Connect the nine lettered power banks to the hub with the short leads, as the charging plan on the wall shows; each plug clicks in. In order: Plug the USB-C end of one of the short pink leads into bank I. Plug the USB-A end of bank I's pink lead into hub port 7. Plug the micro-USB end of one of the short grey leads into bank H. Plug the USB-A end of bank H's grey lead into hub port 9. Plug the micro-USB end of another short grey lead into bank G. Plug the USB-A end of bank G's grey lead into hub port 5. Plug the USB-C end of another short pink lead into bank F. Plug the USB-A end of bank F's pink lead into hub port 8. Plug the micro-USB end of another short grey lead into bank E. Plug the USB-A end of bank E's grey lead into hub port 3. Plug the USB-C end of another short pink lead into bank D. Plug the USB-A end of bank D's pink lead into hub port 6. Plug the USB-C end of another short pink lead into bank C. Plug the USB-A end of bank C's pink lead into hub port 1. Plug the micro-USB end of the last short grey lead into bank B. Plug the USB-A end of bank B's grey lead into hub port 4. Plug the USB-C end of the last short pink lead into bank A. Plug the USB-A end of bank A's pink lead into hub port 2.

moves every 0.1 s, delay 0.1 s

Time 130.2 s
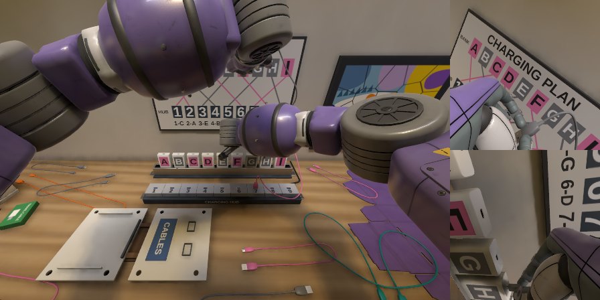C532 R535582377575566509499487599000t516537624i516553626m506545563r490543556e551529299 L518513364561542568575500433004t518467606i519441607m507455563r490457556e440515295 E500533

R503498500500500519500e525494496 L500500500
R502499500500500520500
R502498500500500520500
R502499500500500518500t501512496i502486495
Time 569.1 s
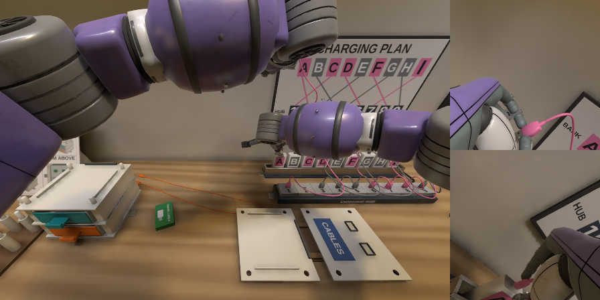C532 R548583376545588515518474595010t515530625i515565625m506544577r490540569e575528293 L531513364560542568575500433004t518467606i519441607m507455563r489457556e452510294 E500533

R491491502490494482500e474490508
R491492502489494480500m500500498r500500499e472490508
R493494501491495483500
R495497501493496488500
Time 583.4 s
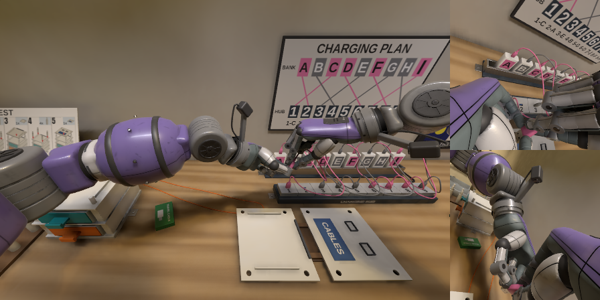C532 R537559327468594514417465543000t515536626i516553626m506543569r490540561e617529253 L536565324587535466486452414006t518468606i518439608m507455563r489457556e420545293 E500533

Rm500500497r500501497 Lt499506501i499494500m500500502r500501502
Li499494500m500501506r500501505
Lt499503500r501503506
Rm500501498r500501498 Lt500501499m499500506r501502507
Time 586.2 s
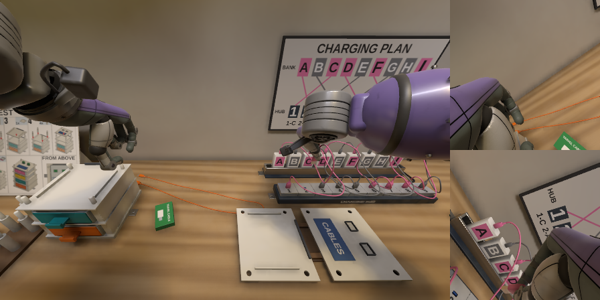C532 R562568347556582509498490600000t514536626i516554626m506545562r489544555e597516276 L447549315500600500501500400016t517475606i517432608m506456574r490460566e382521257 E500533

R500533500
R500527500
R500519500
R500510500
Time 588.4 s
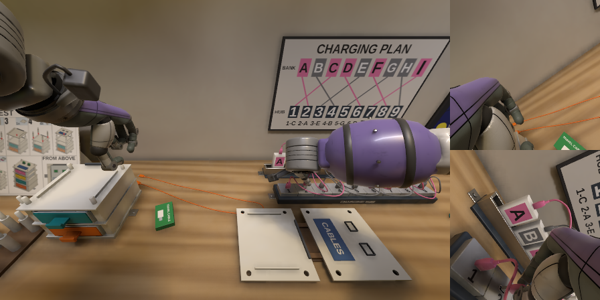C532 R563593348553585500509494599000t514536626i516554626m506545562r489544555e593526282 L447549315500600500501500400016t517475606i517432608m506456574r490460566e382521257 E500533

R500502499
R500503500
R500503500
hold
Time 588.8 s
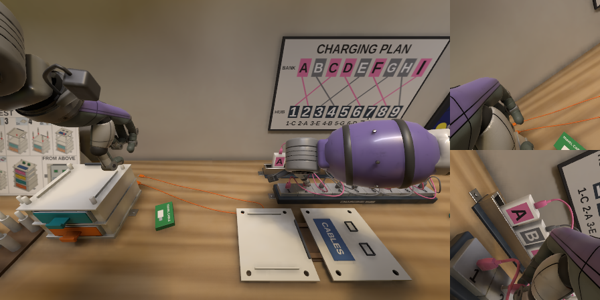C532 R563594348553585500509495600000t514536626i516554626m506545562r489544555e593526282 L447549315500600500501500400016t517475606i517432608m506456574r490460566e382521257 E500533

R500501500
hold
hold
hold
R501503500500500505500
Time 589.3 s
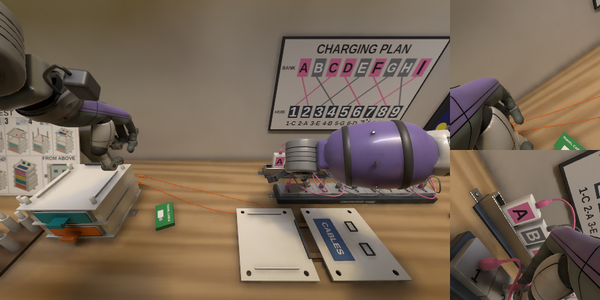C532 R563594348553585500509495600000t514536626i516554626m506545562r489544555e593526282 L447549315500600500501500400016t517475606i517432608m506456574r490460566e382521257 E500533

R502506500500500509500
R502505500500500507500
hold
hold
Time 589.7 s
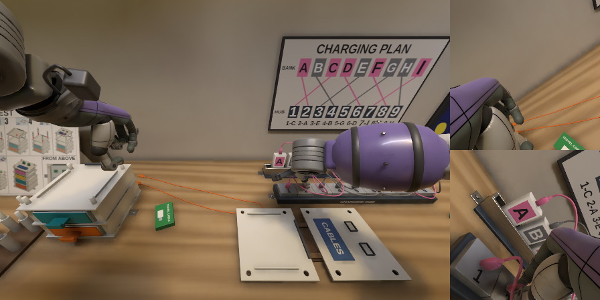C532 R563596348545589500509496600000t514536626i516554626m506545562r489544555e596528280 L447549315500600500501500400016t517475606i517432608m506456574r490460566e382521258 E500533

hold
hold
R500501499501501501500t503519494i503483494m500500501r500499501
R500502499502502501500t504528489i505474488r500499502
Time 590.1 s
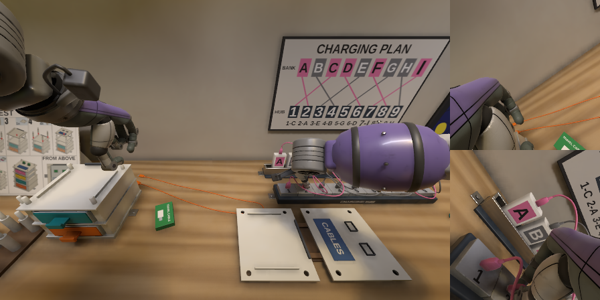C532 R563596348545589500509496600000t514536626i516554626m506545562r489544555e596528280 L447549315500600500501500400016t517475606i517432608m506456574r490460566e382521257 E500533

R500504499504504500500t506535483i507466482r500499501
R500507499506507499500t505536483
R500509498506509499500
R500510498505510500500t506535483r500501499
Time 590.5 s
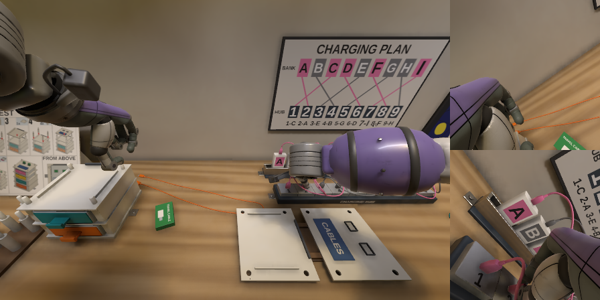C532 R563596348545589503514490598000t513538625i516553626m506545563r489543556e596529281 L447549315500600500501500400016t517475606i517432608m506456574r490460566e382521258 E500533

R500512498505510500500
R500514498504510499500
R501514498503509499500e490506508
R501514498503509499500
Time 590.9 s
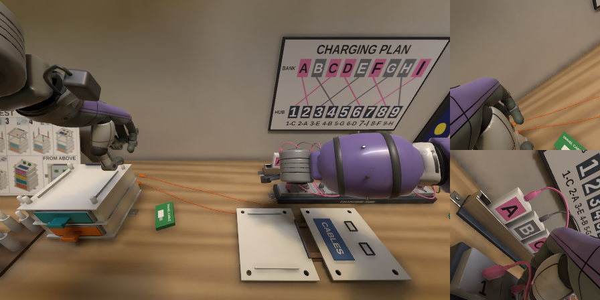C532 R562598348547588504529480594000t508540624i516554626m506545563r489544555e593531284 L447549315500600500501500400016t517475606i517432608m506456574r490460566e382521258 E500533

R502515497503509499500
R502515497502508499500
R503515497501506499500
R503514498499502500500
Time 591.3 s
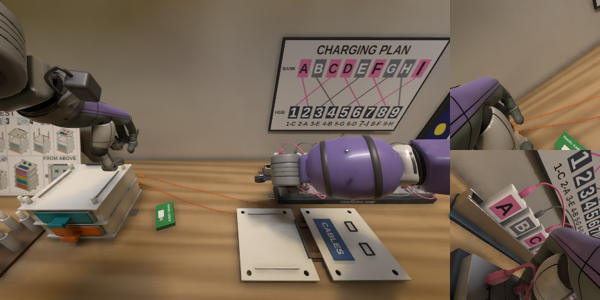C532 R562599348548587504539474588000t505542623i516554626m506545563r489544555e589533287 L447550315500600500501500400016t517475606i517432608m506456574r490460566e382521258 E500533

R503509498495492501500
R503504499492484502500t513529486m500500499
R504503499493486501500
R503504499
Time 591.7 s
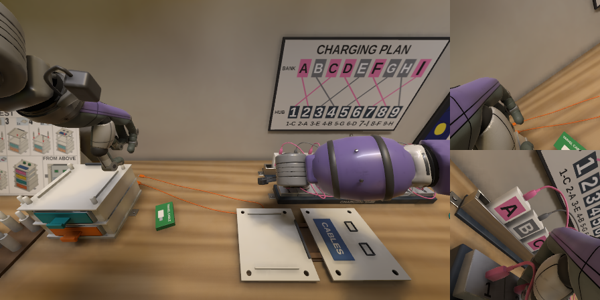C532 R562598347547588506529479593000t506541623i517554626m506545563r489544555e591532285 L447550315500600500501500400016t517475606i517432608m506456574r490460566e382521258 E500533

hold
hold
R501501500497497501500t511528488i506468484
R500499500496494501500t511524490i505473487
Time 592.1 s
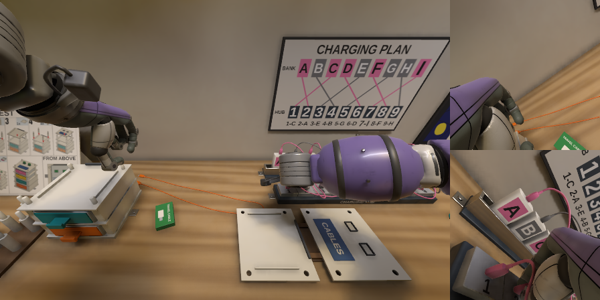C532 R562598347547588506526480595000t507541623i517554626m506545562r489544555e593532284 L447550315500600500501500400016t517475606i517432608m506456574r490460566e382521258 E500533

R499499500497495501500t509517494i503480492m500499503r500499503
R499499500t508503498i500497498m500498507r500499505e501496499
Rt507493501i498507500m500499507r501497509e498496501
Rt507492501i497509500m500499508r500499507
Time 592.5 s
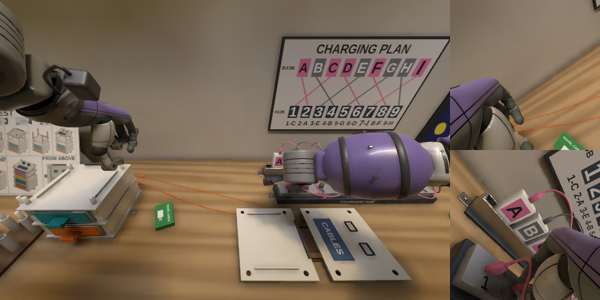C532 R562598347546589505521484596000t508540624i518555627m506544565r489543557e594530282 L447549315500600500501500400016t517475606i517432608m506456574r490460566e382521258 E500533

Rt506493501i499506498m500500506r500499508
Ri500502499m500499503r500499507
Rt500499500i500499499m500500502
Rt499498500i500502500r501500504
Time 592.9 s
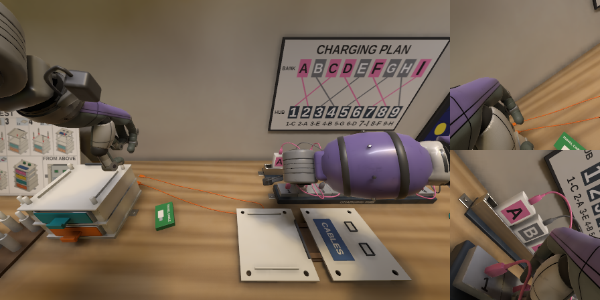C532 R561598347546589505521484596006t516532625i515562625m506543574r490540567e593530283 L447550315500600500501500400016t517475606i517432608m506456574r490460566e382521258 E500533

R499499500499499499500t499496500i500505500
R498495500498497497500
R495491500496493492500r499500500
R493488500495489487500
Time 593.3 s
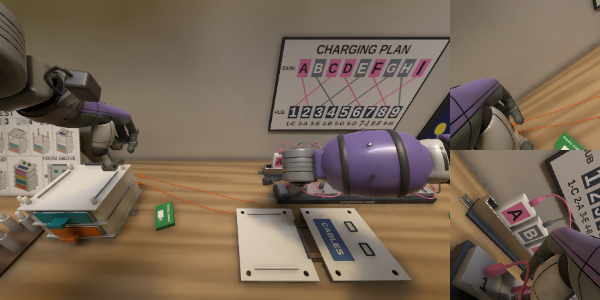C532 R561596347548587505518485597011t515528625i516566625m506543575r491540569e593529283 L447550315500600500501500400016t517475606i517432608m506456574r490460566e382521257 E500533

R494489500495489487500t500499500r500500498
R496492500496491490500r500500497
R498496500498495494500
hold
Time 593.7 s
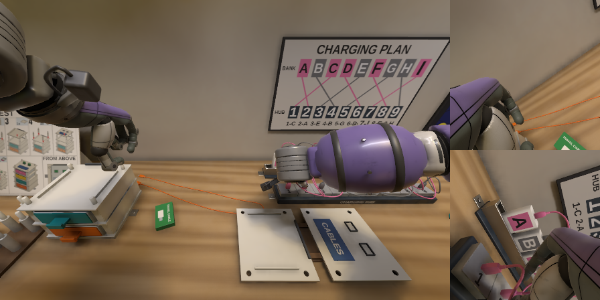C532 R559592347561579508502489599012t515527624i516566625m506543575r490540567e590526284 L447550315500600500501500400016t517475606i517432608m506456574r490460566e382521257 E500533

hold
hold
R499491500
R497479500e499487498
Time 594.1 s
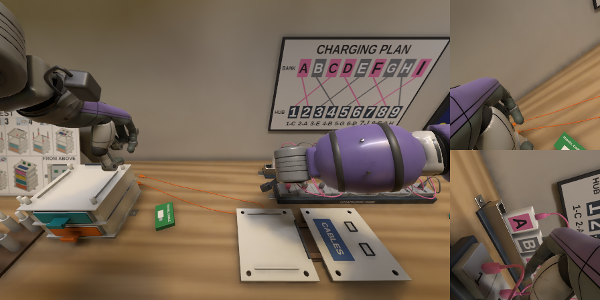C532 R559592347562578508501489599013t515527624i516566625m506543575r490540566e590526285 L447550315500600500501500400016t517475606i517432608m506456574r490460566e382521257 E500533

R497462500e500479495
R497449500e503474491
R500441499e504472488
R504441498499501500500t500499500i499501500
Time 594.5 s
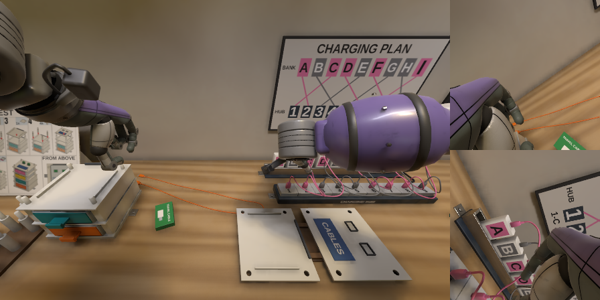C532 R558574347562578508501489599013t515527624i516566625m506543575r490540566e590518282 L447549315500600500501500400016t517475606i517432608m506456574r490460566e382521257 E500533

R516449495499503500500
R530462490500506500500
R544476484500509501500
R553484480500511501500
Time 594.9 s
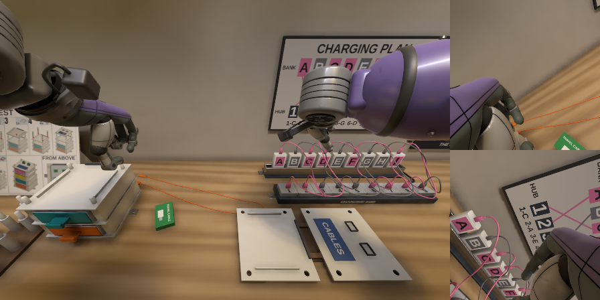C532 R566555344562579505506489599014t515526624i515567625m506543575r490540566e595510275 L447549315500600500501500400016t517475606i517432608m506456574r490460566e382521257 E500533

R556488479500512501500
R555489480500512500500
R544491484500509500500
R531494489500506500500
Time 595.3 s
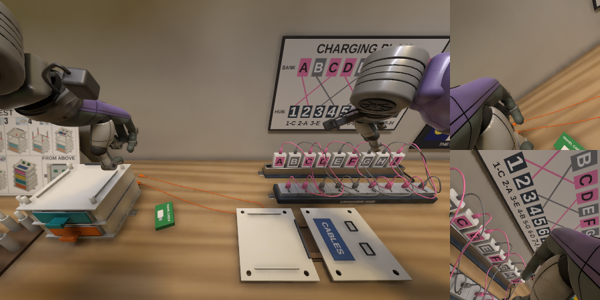C532 R588551335560580495522490597014t515526624i515567625m506543575r490540566e607513263 L447549315500600500501500400016t517475606i517432608m506456574r490460566e382521257 E500533

R516497494
hold
hold
hold
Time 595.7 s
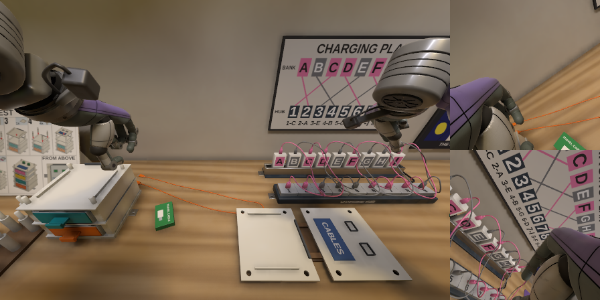C532 R594549333560580493526489596014t515526624i515567625m506543575r490540566e611515258 L447549315500600500501500400016t517475606i517432608m506456574r490460566e382521257 E500533

hold
R500500500500501500500
hold
hold
hold
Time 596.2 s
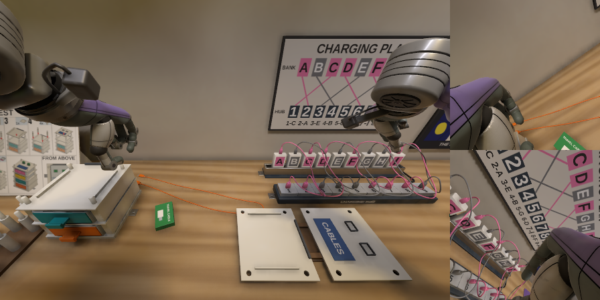C532 R594549333560580492527489596014t515526624i515567625m506543575r490540566e611515258 L447549315500600500501500400016t517475606i517432608m506456574r490460566e382521257 E500533

hold
hold
hold
hold
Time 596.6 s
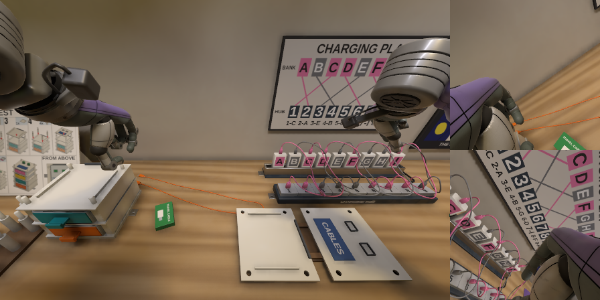C532 R594549333560580492527489596014t515526624i515567625m506543575r490540566e611515258 L447549315500600500501500400016t517475606i517432608m506456574r490460566e382521257 E500533

hold
hold
hold
hold
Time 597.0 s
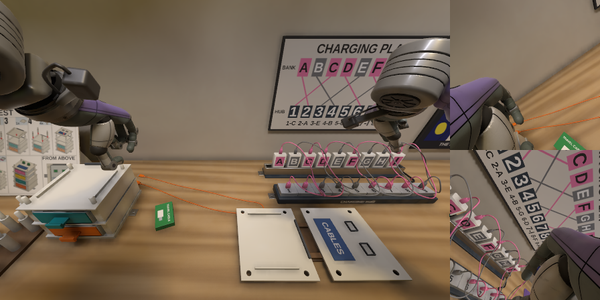C532 R594549333560580492527489596014t515526624i515567625m506543575r490540566e611515258 L447549315500600500501500400016t517475606i517432608m506456574r490460566e382521257 E500533

done
